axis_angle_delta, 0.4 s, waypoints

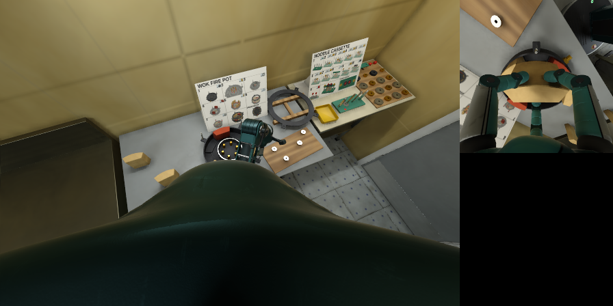R 439 -136 205, 1 2 -100, -59 81 1, 40, tips 0 -23 150, 20 12 150, -33 19 152. Base. Camera 91 -1 912, 41 -1 -91, -2 -100 0

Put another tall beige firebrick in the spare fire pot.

position: -0.1 0.0 -4.6; rotation: 0.73 -0.49 0.48 1.1; gripper: 2.5; thumb: -0.2 1.2 -0.5; index: -2.5 0.2 -1.0; middle: 4.1 -2.5 -2.8
base: 0.0 0.0 0.0
